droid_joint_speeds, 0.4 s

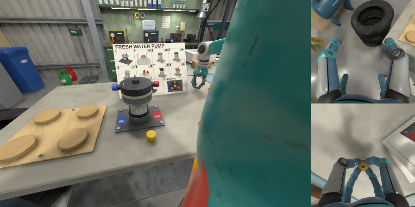R joints -16 69 10 69 -107 77 -167, 217 -736 33, -1 -1 -100, 75 -66 0, 19, tips 0 -16 122, 17 0 122, 0 16 122, -16 0 122. L joints 79 87 -82 140 -135 68 25, 450 313 284, 71 5 -71, 37 -88 30, 122, tips 0 68 123, 68 0 123, 0 -67 124, -68 0 123. Torso joints 532. Base. Head -58 35. Camera 123 -75 323, 43 -70 -57, -85 -53 0

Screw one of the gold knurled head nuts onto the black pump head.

[-0.58, 0.16, 0.49, 0.85, 0.16, 0.19, 0.25, 0.97, 0.000, 0.004, -0.002, -0.003, 0.000, -0.002, 0.000, -0.003, 0.000, 0.003, 0.000, -0.002, -0.01, -0.01, -0.01, -0.01, -0.01, 0.00, 0.01, 0.03, 0.000, 0.000, 0.000, 0.000, 0.000, 0.000, 0.000, 0.000, 0.000, 0.000, 0.000, 0.000, 0.004, 0.000, 0.000, 0.000, 0.00, 0.00]
